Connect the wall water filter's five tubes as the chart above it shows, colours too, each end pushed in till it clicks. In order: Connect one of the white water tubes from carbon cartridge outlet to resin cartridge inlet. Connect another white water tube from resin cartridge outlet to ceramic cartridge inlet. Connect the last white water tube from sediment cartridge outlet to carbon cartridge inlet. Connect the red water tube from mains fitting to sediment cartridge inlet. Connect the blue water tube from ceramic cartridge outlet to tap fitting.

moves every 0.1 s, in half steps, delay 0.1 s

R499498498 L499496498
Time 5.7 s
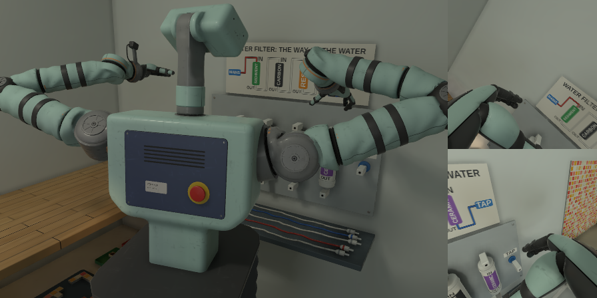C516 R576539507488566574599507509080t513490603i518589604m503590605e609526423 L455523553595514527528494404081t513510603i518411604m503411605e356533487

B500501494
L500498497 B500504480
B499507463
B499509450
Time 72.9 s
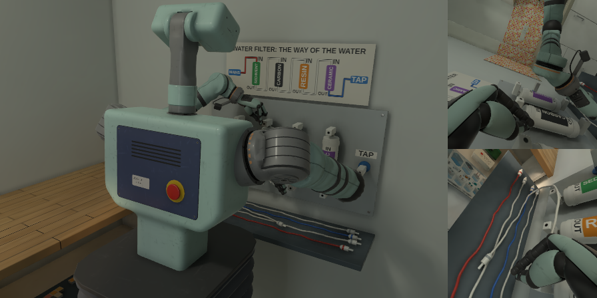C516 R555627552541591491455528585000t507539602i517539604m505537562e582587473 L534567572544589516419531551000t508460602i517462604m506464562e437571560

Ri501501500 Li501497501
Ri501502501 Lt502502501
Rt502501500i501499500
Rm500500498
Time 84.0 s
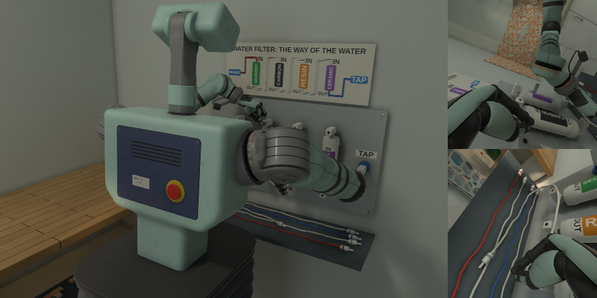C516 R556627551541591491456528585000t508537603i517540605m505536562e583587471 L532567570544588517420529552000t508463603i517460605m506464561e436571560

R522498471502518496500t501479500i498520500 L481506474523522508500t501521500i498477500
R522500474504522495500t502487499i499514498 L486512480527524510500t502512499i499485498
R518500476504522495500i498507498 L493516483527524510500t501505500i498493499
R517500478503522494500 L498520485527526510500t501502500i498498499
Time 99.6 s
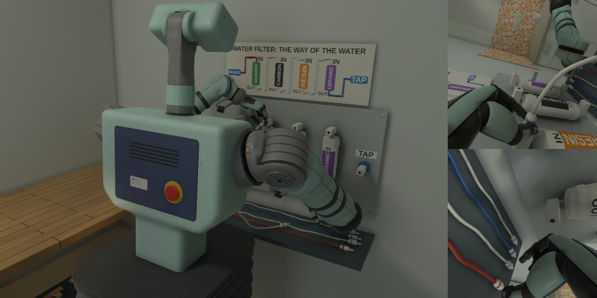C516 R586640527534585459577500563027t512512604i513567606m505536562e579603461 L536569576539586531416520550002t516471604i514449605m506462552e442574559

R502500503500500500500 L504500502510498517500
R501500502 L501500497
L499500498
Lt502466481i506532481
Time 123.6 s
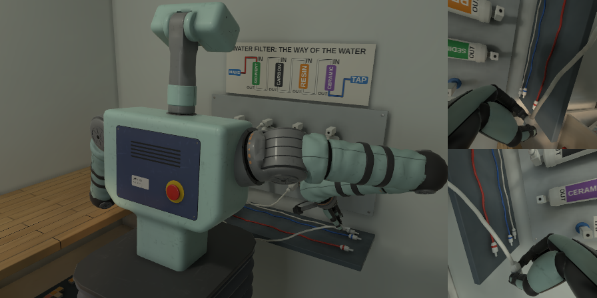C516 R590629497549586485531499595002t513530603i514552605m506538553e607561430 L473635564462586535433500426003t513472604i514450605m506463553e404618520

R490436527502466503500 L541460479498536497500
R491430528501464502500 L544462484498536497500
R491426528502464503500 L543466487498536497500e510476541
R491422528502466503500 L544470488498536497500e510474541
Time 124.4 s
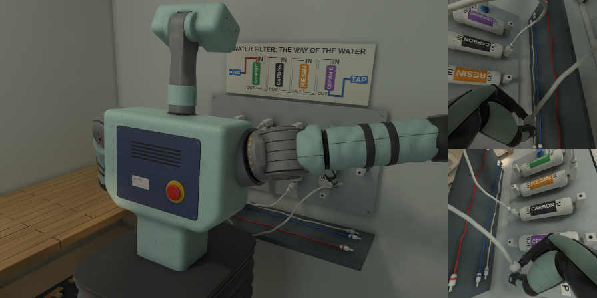C516 R586598510546588512478498598002t513530603i514552605m506538553e606540421 L493622558488588546404502471003t513472604i514450605m506463553e407609534

R492426526502464503500 L550492499497536495500
R493436525502464503500 L550496499497536495500
R493444525502466503500 L550502499498536497500
R492454523501466502500 L550508499498536497500
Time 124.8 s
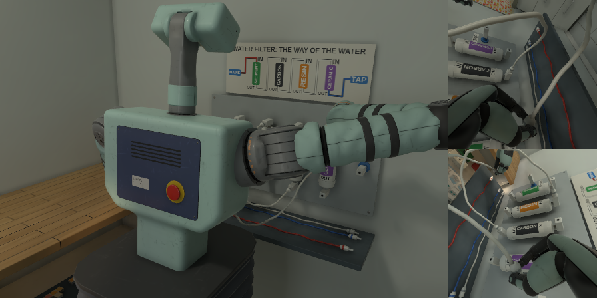C516 R584581518538589526451496587002t513530603i514552605m506538553e605533419 L506620558504589546400504501003t513472604i514450605m506463553e412604541

R493462520501464502500 L551510500498536497500
R494470522502464503500 L550512503498538497500
R493474525502466503500e502500524 L548512507497538495500
R496478530502466503500 L548512516497536495500
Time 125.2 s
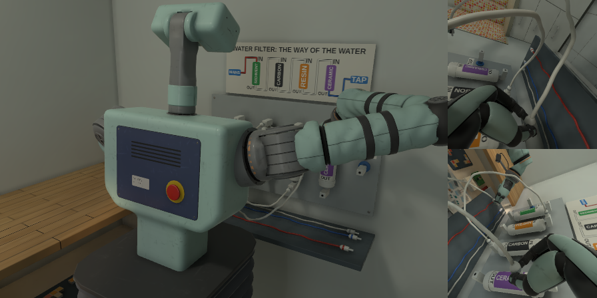C516 R583574523527589536430494571002t513530603i514552605m506538553e605533423 L518623558518589542404505529003t513472604i514450605m506463553e418601545

R500478537504466502500 L546510524498534497500
R502480543503474501500 L543506535498526497500
R504482546501482502500 L540504541498518497500
R505486541 L533500537
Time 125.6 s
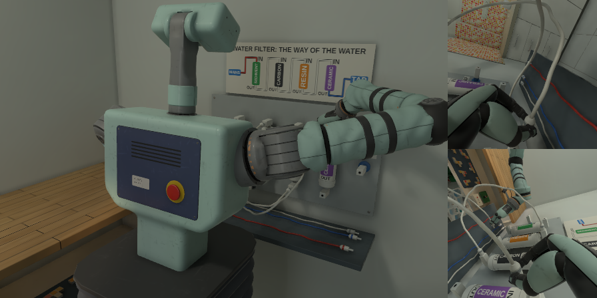C516 R583570531518589542417491555002t513530603i514552605m506538553e606535430 L527626563528589536413508548003t513472604i514450605m506463553e425598548

R504490530 L521496527
R499492514 L508496514502500499500
Lt505471485
hold
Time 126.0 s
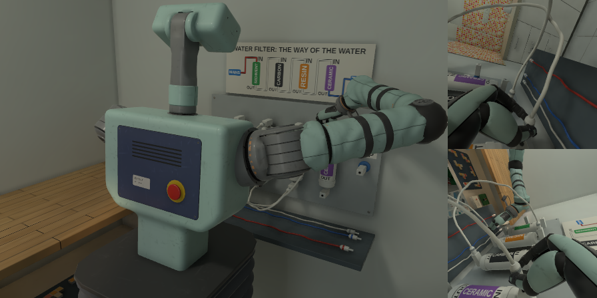C516 R584568538516589542415491552002t513530603i514552605m506538553e605536438 L533626569530589534415509552003t513472604i514450605m506463553e431596550

hold
hold
hold
hold
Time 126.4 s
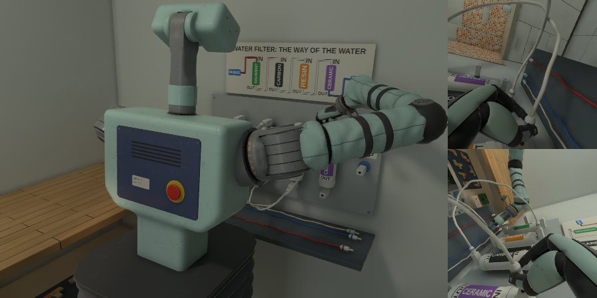C516 R584568538516589542415491552002t513530603i514552605m506538553e605536438 L533626569530589535415509551003t515472604i513450605m506463553e431596550

R497498499 L497496499
hold
hold
L497498499t501471486
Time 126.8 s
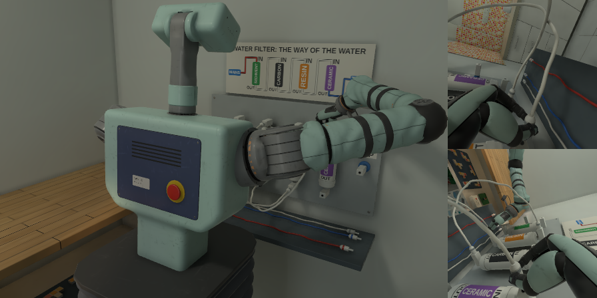C516 R584568538516589542415491552002t513530603i514552605m506538553e605537438 L533626569530589535415509551003t516472604i513450605m506463553e431596550

hold
hold
hold
hold
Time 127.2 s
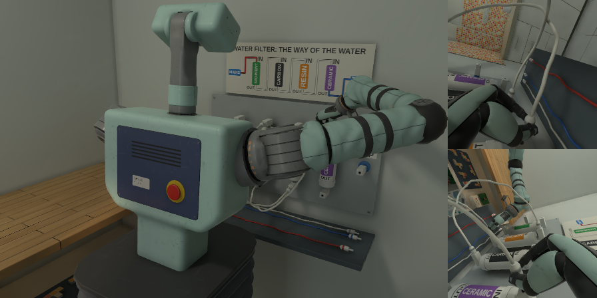C516 R584568538516589542415491552002t513530603i514552605m506538553e605537438 L533626570530589535415509551003t516472604i513450605m506463553e431596550

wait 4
Rt503525488
hold
hold
R501498502502498499500 L498496501502504499500t500471486
R503498505 L500496504503508498500
R502500508502498499500 L502496503503510498500
R501498506 L502496503503510498500
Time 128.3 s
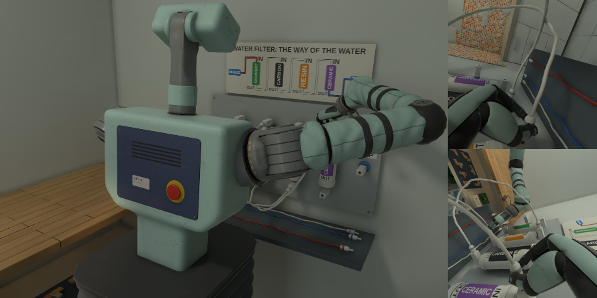C516 R585569539516589543414491551002t513530603i514552605m506538553e605537439 L533626570532588535417509555003t515472604i513450605m506463553e431595550

R503498505 L501496506503508498500
R502496508502500499500 L501496506
R502496508 L504498507
R505496509 L505498509
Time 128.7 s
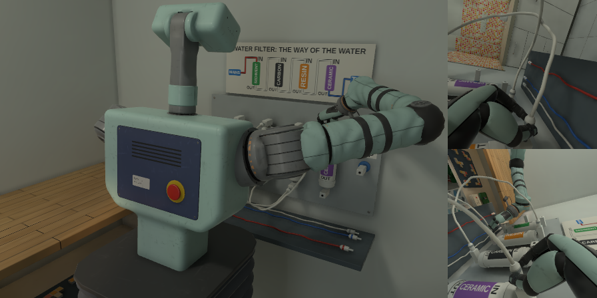C516 R586569541516588544414491550002t513530603i514552605m506538553e605538440 L534626572534587535419508559003t514472604i513450605m506463553e432595550

R505498509 L505496509
R503498510 L506496510
R505498509 L505498509
Lt498471486
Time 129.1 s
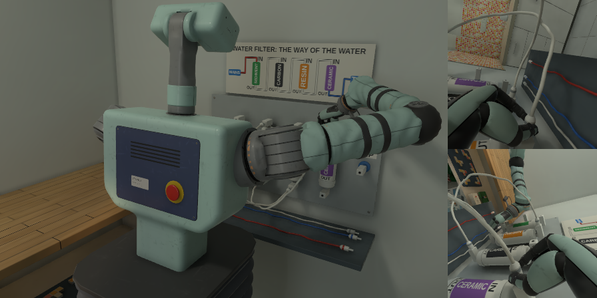C516 R586569542516588544414491550002t514530604i514552605m506538553e605539442 L535626573534587535420508559003t516472604i513451605m506463553e434594550

hold
hold
hold
hold
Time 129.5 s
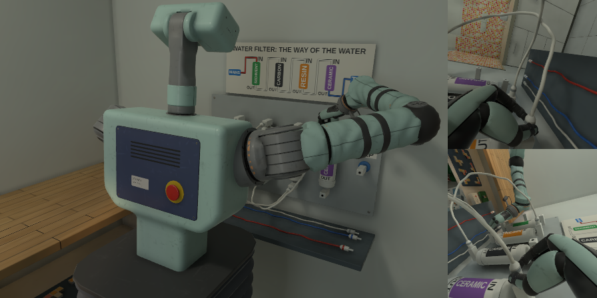C516 R587569543516588544414491550002t514530604i514552605m506538553e605539442 L535626573534587535420508559003t516472604i513451605m506463553e434594550

hold
R504500507 L503500510
R508500509499500498500t502529485i505470483 L504502514t498468483i506533480
R509502511498500497500i506470483 L505502516502500503500t498467483
R509502516495500491500 L508502518505500509500i506534479
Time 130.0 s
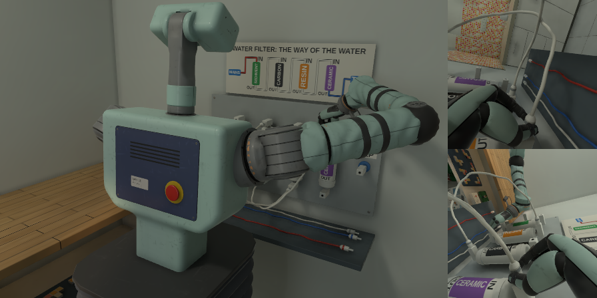C516 R587569543517588544414492550002t515530603i514552605m506538553e605539444 L535626574534587535420508559003t516472604i514450605m506463553e436594551

R509502516491500484500 L510502517509500516500
R510502517488502479500 L509504516513500522500
R510502517486502476500e486472527 L508502514516500523500
R508502514488502479500e487476526 L506502515514500520500
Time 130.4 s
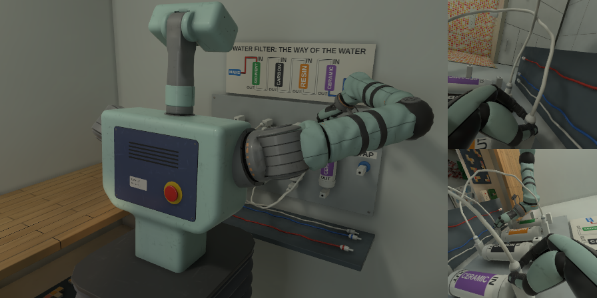C516 R588569545527589538413506550002t515530603i513552604m506538553e603535449 L536626575523588541420493559002t516472604i514450605m506463553e441589553

R509502511499502498500e498498508 L506502518501498502500t501467482i506533480
R513502511510500517500e507514489 L504504519488498484500
R515502510515500526500 L501504518486500476500
R512502509515502526500 L503504517486500476500
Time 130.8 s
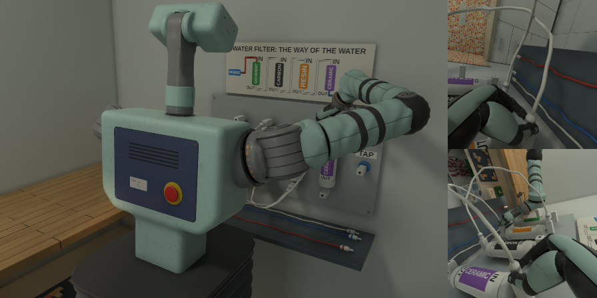C516 R588569545525589539413502549002t515530604i513551604m506538553e603537447 L536626575526588539420497559002t517471604i514450605m506463553e439591552

R507500505509502516500 L501502509490498483500
R501500502 L498498501
R500498500 L500498500
R501498502
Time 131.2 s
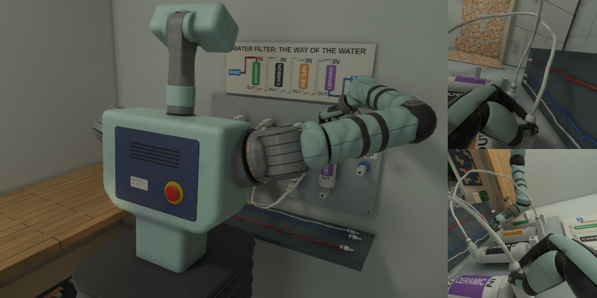C516 R588569544517588544414492550002t514530604i513551604m506538553e604538444 L536626575534587534420508559002t516472604i514450605m506463553e436594551

R501498502
L501498502
Rt501523490i505476489 Lt501474488i505526486
R500498500t500508497i502491497 L499498498t500491497i501510497
R499498498t500499500i500501500 L498498497t500501500i500499500
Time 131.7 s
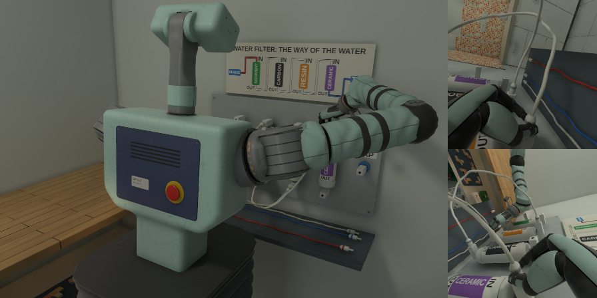C516 R588569544517588544414492550002t514530604i513551604m506538553e605538444 L536626575534587534420508559003t516472604i514450605m506463553e436594551

R499498498t500499500i500501500 Lt500501500i500499500
Rt500498500i499501500 Lt500501500i500498500
Rt500498500i500502500 Lt500501500i500498500
R497496495t500493500i500506500m500500501 L496496498t500505500i500495500m500500501
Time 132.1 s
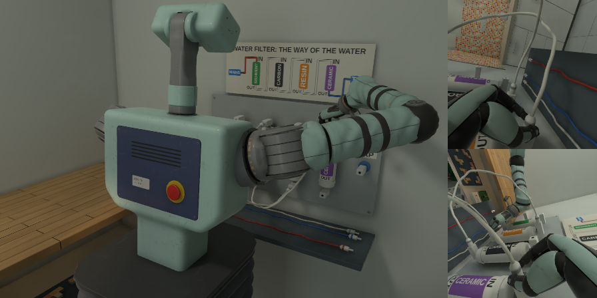C516 R588569544517588544414491550006t514527604i513554605m506538553e605538443 L536626575534587535420508559006t516474604i513448606m506463553e435594551

R493486488t499491500i500509500m500499505 L491486492t498509500i500492500m500502503
R492474479500502500500i500507500m500498506 L482476485t498507500m500501506
R492466466500508500500i500502501m500499506 L466472481500492500500t498504500
R490464455500516500500m500500505 L453474479500484500500t498500500m500500505
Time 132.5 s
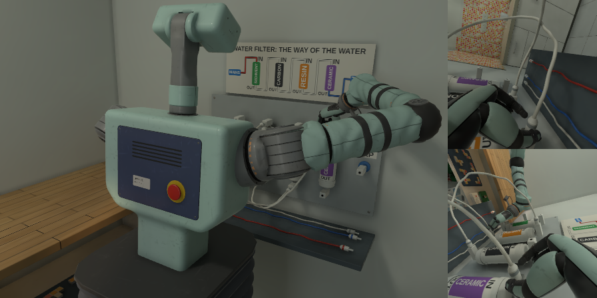C516 R587567542517588544414491551017t513520604i513562605m506537556e605537441 L534624574534587535420508559016t515481605i513441606m506464556e433593551

R493468448499526498500 L441480481503476501500m499500504
R500476444498532497500t500500501i500499500m500500503 L433492488503468501500e435512484
R507484440499534498500 L423504494500466500500e432520475
R512494440499536498500 L414514499501464502500
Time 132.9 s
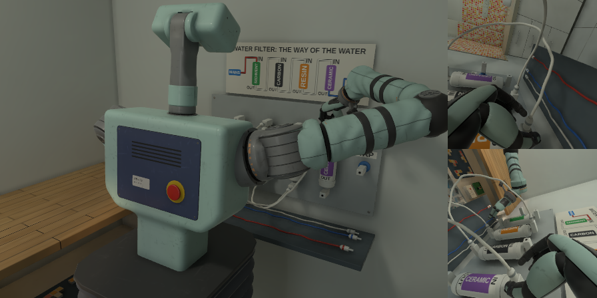C516 R587560530527588539427493568018t513518604i513561606m506536562e604529425 L519621570526587543409508540017t513481605i513439606m505464562e415595548

R514514444498536497500 L413520506501464502500
R515530450498536497500 L416524514503466501500
R517552462499536498500 L418528522503466501500
R519572473499534498500 L425526530501464502500
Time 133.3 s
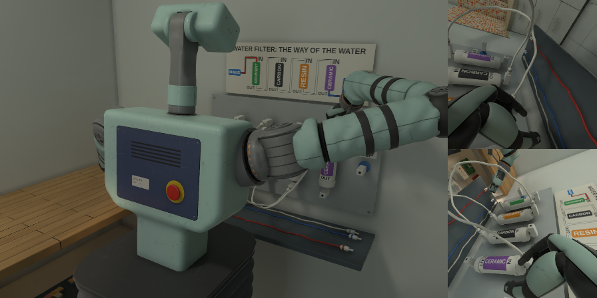C516 R590563519537588530446494584018t513518605i513561605m506536562e603528416 L502625572515586548402507518017t513481605i513439606m505464562e403598543

R518588483498532497500 L435526535501466502500
R517596493498530497500 L442524540504470502500
R515598503499528498500 L451522540504474502500
R516600507499526498500 L460520539503474501500e495518480
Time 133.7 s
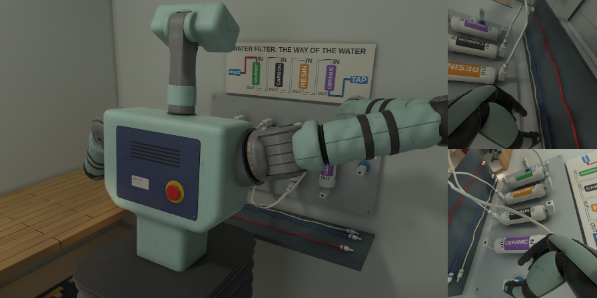C516 R595582514545587519468496595017t513518605i513561605m506536562e604532415 L487631580502586551400506493017t513481605i513439606m505464562e394600536

R515598510501526497500e514544548 L466520541503474501500e505522481
R517598513500528496500e511550556 L470520540501474502500e506514490
R517598518500530496500 L477518541503472501500e521524492
R520596523501530497500 L486518543503470501500e534530492
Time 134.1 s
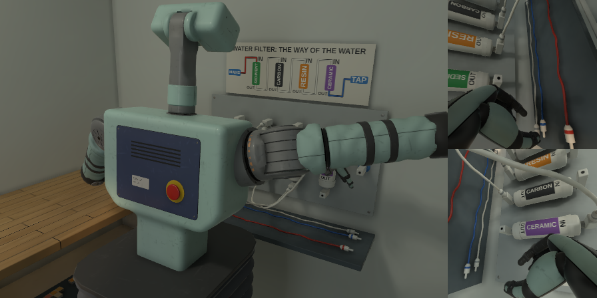C516 R600608517550586508491497599017t513518605i513561605m506536562e607546428 L478637590490585551404506471017t513481605i513439606m505464562e395605532

R524594530498532497500 L498518545503468501500e547530498
R524590537498536497500 L508516546503466501500
R525584543500536496500 L517518546503464501500
R524574546500536496500 L526516545503464501500
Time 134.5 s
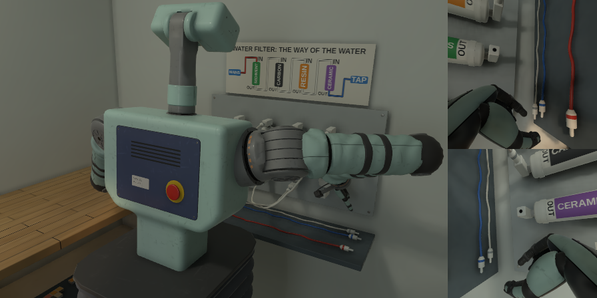C516 R604626523551586496513498599017t513518605i513561605m506536562e607557440 L478641599479585548413506451017t513481605i513439606m505464562e403609532

R525568548500536496500 L531518545504464502500
R525564548500534496500 L531522545504466502500
R525558543501524497500e459546565 L530526540503478501500
R523548540501512497500 L528526537502488499500
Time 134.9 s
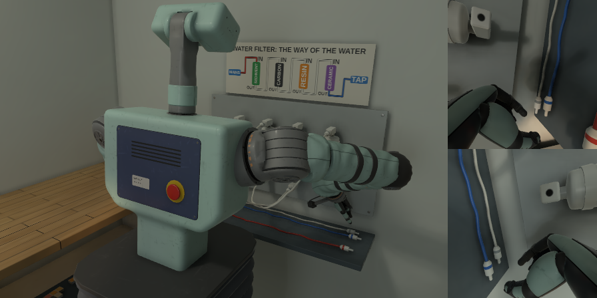C516 R610643533550585481538498592017t513518605i513561605m506536562e600572456 L483646610465584542429506430017t513481605i513439606m505464562e421613534

R516534532 L520522530
R510524522500502500500 L514518520
R504510511 L508508509
hold
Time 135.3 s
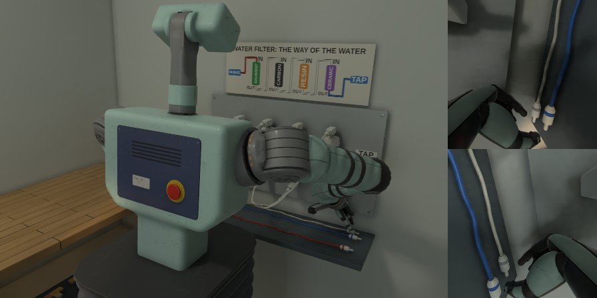C516 R615652540549584478544498590017t513518605i513561605m506536562e593578465 L488653617463584540433506426017t513481605i513439606m505464562e430611537

hold
hold
hold
hold
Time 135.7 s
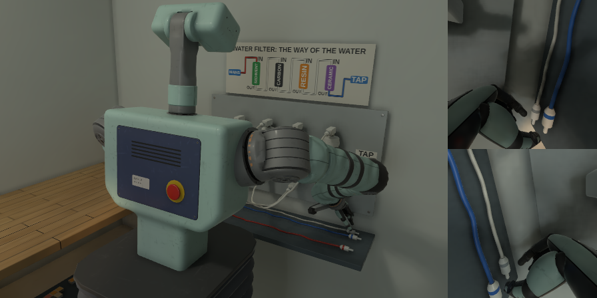C516 R615652541549584478544497590017t513518605i513561605m506536562e593578465 L488652617463584541433506426017t513481605i513439606m505464562e430611537

R502500503 L503502512502510499500
R503506505 L505506525503522498500
R503508505 L504508523502528496500
R503510505 L503508517502530496500
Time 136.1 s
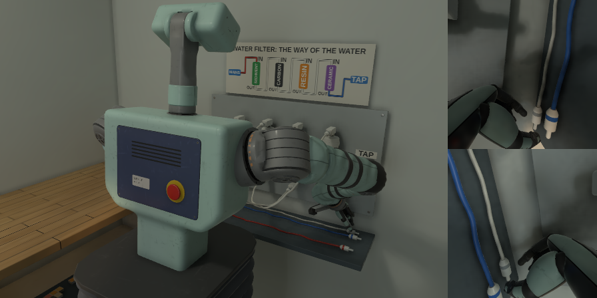C516 R616654542549584478544498590017t513518605i513561605m506536562e592579466 L489654622470583546424508436017t513481605i513439606m505464562e428608540

R502512503 L500510512502526496500
R502516503 L501514509502520496500m500499501
R502518503 L503516505499512498500
R501516502 L501514502m501499502
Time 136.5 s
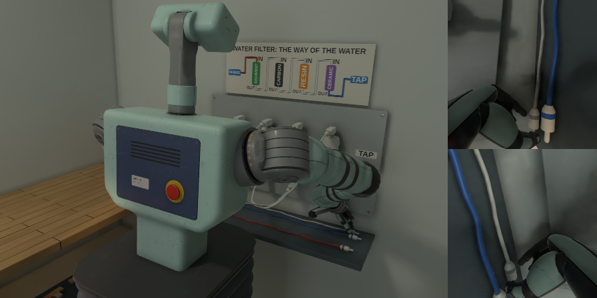C516 R616657543549584478544498590017t513518605i513561605m506536562e590581467 L490657624479583552415511448017t513481605i513440606m505464562e426606542

hold
L501500497i499499500m500500501
R498496497 L497498495
L495498491i499498500m499500500
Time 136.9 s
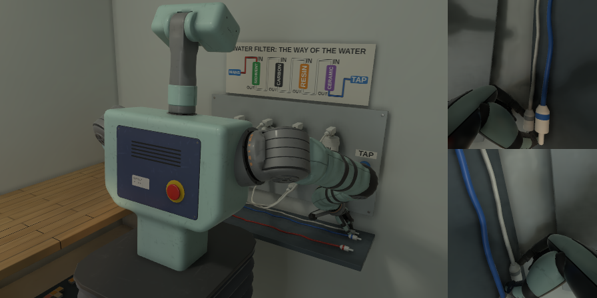C516 R616659543549584478544497590017t513518605i513561605m506536562e588583468 L490659624479583551415510449016t512481604i513440606m505464563e426606542

Lt501501500i500499500
hold
hold
hold
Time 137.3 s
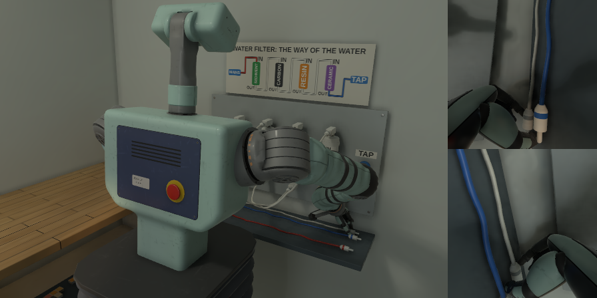C516 R616659543549584478544497590017t513518605i513561605m506536562e588583468 L490659623479583551415510449017t512481604i513439606m505464563e426606542

Lt502501500
hold
hold
Lt502502501
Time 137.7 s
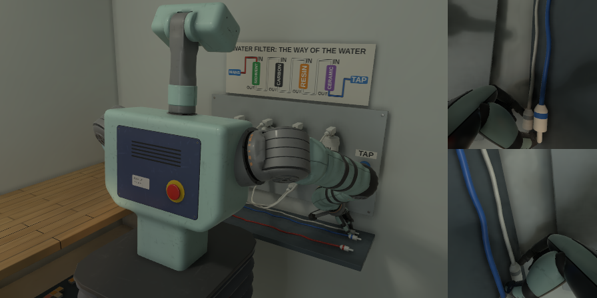C516 R616659543549584478544497590017t513518605i513561605m506536562e588583468 L490659623479583551415510449017t512481604i513439606m505464563e426606542

hold
Rt500506500i500494500 L500498496500494500500t501496501i500506500
L500498493499480503500t501495500
Rt500506500i500494500 L502498492499472503500t501494500i500506500
